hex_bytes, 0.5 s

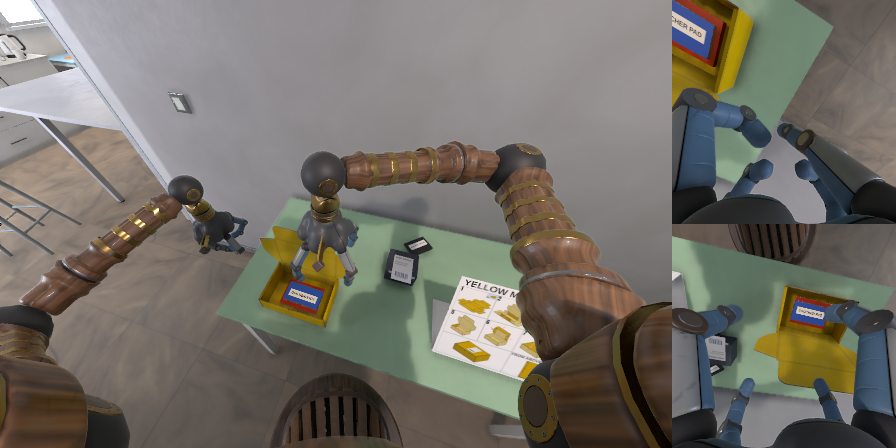R -23 531 337, 0 100 0, -63 0 78, 153, tips 0 -86 178, 86 0 179, 0 87 179, -86 0 179. L -389 686 480, 8 100 1, -56 6 -82, 14, tips 0 -1 178, 34 0 132, 0 -34 132, -34 0 132. Base. Camera 863, 0 75 66, 100 0 0

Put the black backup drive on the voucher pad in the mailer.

2D97697887FE8066663688008008008008008008008008008008008008047FC7FF800800800EE4800800800800800800800800800800800800800800800
